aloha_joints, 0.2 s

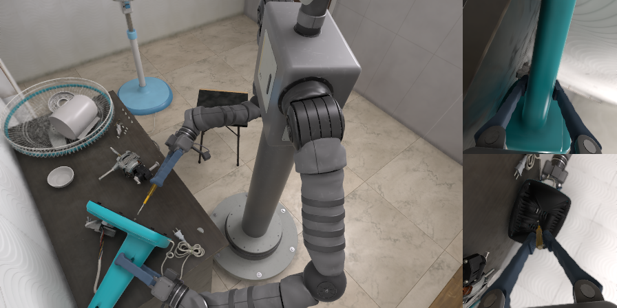R joints -4 -1 -35 116 45 -52 36, 428 168 891, 51 82 -24, -38 47 80, 13. L joints -14 46 -7 84 -22 49 -36, 509 384 816, 83 -56 4, 14 27 95, 48. Camera 293 672 1675, -10 -61 -79, -99 8 7
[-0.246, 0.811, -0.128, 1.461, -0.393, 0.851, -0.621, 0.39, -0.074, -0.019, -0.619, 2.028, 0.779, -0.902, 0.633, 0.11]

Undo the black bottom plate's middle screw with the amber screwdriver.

[-0.245, 0.812, -0.132, 1.457, -0.394, 0.854, -0.618, 0.28, -0.160, -0.148, -0.531, 2.040, 0.799, -1.007, 0.935, 0.00]
